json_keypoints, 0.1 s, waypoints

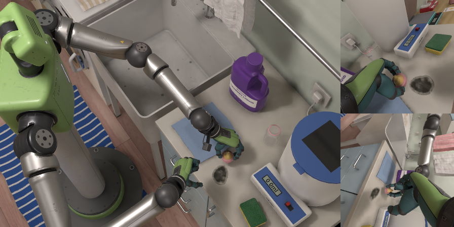R 548 -283 1019, 66 9 -74, -14 99 0, 47, tips 15 4 124, 15 89 126, 7 43 74, -10 40 66, -21 39 60. L 676 -186 910, -2 -24 -97, -100 8 0, 38, tips 16 -19 124, 24 -72 125, 6 -73 125, -10 -42 56, -22 -42 51. Camera 491 -801 2510, -1 45 -89, 100 -7 -5
{"right": {"points": [468.0, -293.8, 1108.1, 552.4, -315.8, 1019.2, 542.9, -249.6, 1018.9], "thumb": [15.0, 4.1, 124.4], "index": [15.1, 88.9, 125.5], "middle": [6.7, 43.1, 73.8], "ring": [-9.7, 40.3, 66.0], "little": [-21.0, 39.4, 59.8]}, "left": {"points": [678.9, -156.7, 1026.5, 647.1, -183.2, 910.1, 705.4, -188.0, 910.0], "thumb": [15.7, -19.1, 124.2], "index": [24.0, -72.2, 125.3], "middle": [6.4, -72.9, 124.9], "ring": [-10.4, -42.1, 56.3], "little": [-22.0, -42.0, 51.1]}}

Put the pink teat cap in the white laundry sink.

{"right": {"points": [468.2, -293.4, 1107.9, 552.8, -315.9, 1019.0, 543.1, -248.7, 1018.8], "thumb": [15.0, 3.7, 124.3], "index": [15.2, 89.4, 125.5], "middle": [6.7, 44.0, 73.2], "ring": [-9.8, 40.2, 64.6], "little": [-20.7, 39.5, 59.9]}, "left": {"points": [678.6, -156.2, 1035.5, 654.0, -183.3, 919.2, 697.9, -186.9, 919.1], "thumb": [17.1, -36.3, 121.1], "index": [22.9, -62.9, 123.5], "middle": [6.1, -65.3, 122.5], "ring": [-10.5, -42.2, 55.9], "little": [-21.4, -41.2, 50.7]}}
